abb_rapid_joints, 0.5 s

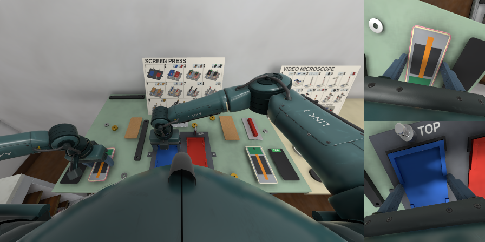R joints 83 1 -110 91 -98 71 92, 364 67 27, 0 0 -100, 0 -100 0, 92. L joints 91 81 -124 127 -112 64 -126, 295 339 23, 0 0 -100, -6 100 0, 73. Torso joints 386. Base. Head 0 50. Camera 107 0 529, 64 0 -77, 0 -100 0
T_ROB_R: MoveAbsJ [83.1,1.2,-109.6,91.3,-97.9,70.5,92.5], vmax, fine, tool0;
T_ROB_R: g_MoveTo 91.8;
T_ROB_L: MoveAbsJ [90.6,81.3,-124.1,127.1,-111.6,64.0,-126.0], vmax, fine, tool0;
T_ROB_L: g_MoveTo 72.7;
Set_torso [386.0];
Set_base [0.0,0.0,0.0];
Set_head [0.0,50.1];

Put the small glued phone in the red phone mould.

T_ROB_R: MoveAbsJ [84.2,2.2,-109.1,93.3,-97.4,71.1,91.0], vmax, fine, tool0;
T_ROB_R: g_MoveTo 103.3;
T_ROB_L: MoveAbsJ [91.7,82.4,-123.1,128.4,-110.5,65.9,-126.4], vmax, fine, tool0;
T_ROB_L: g_MoveTo 63.7;
Set_base [0.1,0.0,0.0];
Set_head [-0.1,50.0];
